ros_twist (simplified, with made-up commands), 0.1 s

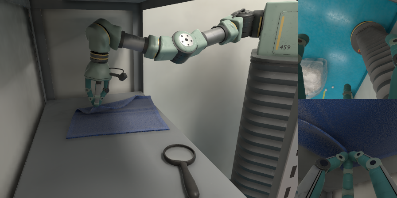R 548 -632 1010, 2 -16 -99, 95 -31 7, 0, tips 0 -7 149, 8 6 149, -3 4 149. L 418 141 1151, 0 0 -100, 0 -100 0, 142, tips 0 82 147, 71 -41 147, -71 -41 147. Camera 1093 -154 1275, -84 -42 -34, -44 90 0

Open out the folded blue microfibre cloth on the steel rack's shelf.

right_twist: {linear: {x: 0.000, y: 0.000, z: 0.000}, angular: {x: 0.00, y: 0.00, z: 0.00}}
right_gripper: {position: 0.005}
right_thumb: {thumb_x: 0.000, thumb_y: 0.000, thumb_z: 0.000}
right_index: {index_x: 0.000, index_y: 0.000, index_z: 0.000}
right_middle: {middle_x: 0.000, middle_y: 0.000, middle_z: 0.000}
left_twist: {linear: {x: 0.000, y: 0.000, z: 0.000}, angular: {x: 0.00, y: 0.00, z: 0.00}}
left_gripper: {position: 0.142}
left_thumb: {thumb_x: 0.000, thumb_y: 0.000, thumb_z: 0.000}
left_index: {index_x: 0.000, index_y: 0.000, index_z: 0.000}
left_middle: {middle_x: 0.000, middle_y: 0.000, middle_z: 0.000}
